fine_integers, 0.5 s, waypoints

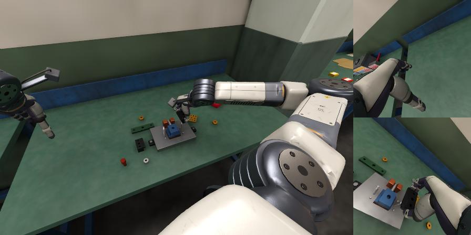R 429 -436 133, 5 -2 -100, 91 -40 5, 50, tips 15 14 124, 24 79 125, 6 80 125, -10 42 56, -22 42 51. L 626 -2 252, 0 0 -100, -100 0 0, 96, tips 15 12 123, 21 -106 124, 4 -106 125, -13 -107 122, -28 -104 102. Base. Head -46 43. Camera 109 -60 581, 51 -53 -68, -72 -69 0
42929,-43573,13313,25947,16900,430,5003,1500,1449,12441,2374,7944,12512,601,7959,12515,-980,4220,5616,-2204,4176,5115,62573,-235,25218,22214,-22199,-9,9600,1510,1199,12309,2107,-10568,12423,400,-10622,12529,-1251,-10687,12156,-2813,-10439,10220,0,0,0,-8034,7517

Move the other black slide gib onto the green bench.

35953,-49036,10977,25952,16895,430,3503,1712,4695,11606,2244,6290,12216,550,6408,12108,-990,4207,5616,-2153,4136,5196,62492,-213,25257,22220,-22204,-1,9600,1510,1199,12309,2107,-10568,12423,400,-10622,12529,-1252,-10687,12155,-2813,-10439,10220,4,-1,1,-8026,7507
